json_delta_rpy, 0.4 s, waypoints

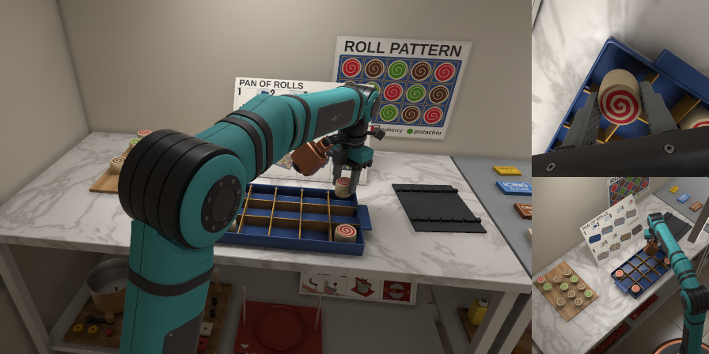R 685 -370 79, 0 0 -100, -74 -67 0, 43. Base. Camera -149 -205 599, 85 4 -52, 6 -100 2

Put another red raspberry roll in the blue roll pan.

{"arm": {"position": {"x": -0.5, "y": 0.6, "z": -31.0}, "grip": 0.38}, "base": {"forward": 0.0, "left": -0.1, "turn_left": 0.0}}
